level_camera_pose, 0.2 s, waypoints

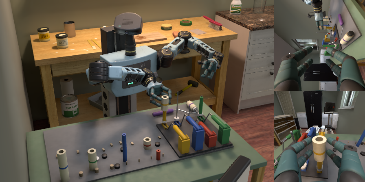R 123 788 1406, 40 19 -90, -91 0 -41, 37, tips 19 -27 131, 19 27 131, -19 27 131, -19 -27 131. L 380 773 1702, -48 1 -88, -1 100 1, 34, tips 18 26 131, 19 -25 130, -19 -25 131, -19 25 131. Base. Camera 950, -1 46 89, 100 1 0
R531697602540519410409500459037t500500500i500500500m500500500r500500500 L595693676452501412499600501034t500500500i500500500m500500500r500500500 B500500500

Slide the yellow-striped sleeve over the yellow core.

R531697602540520411409500459002t500519494i500473490m500473490r500526491 L595693676452501412499600501035 B500500501
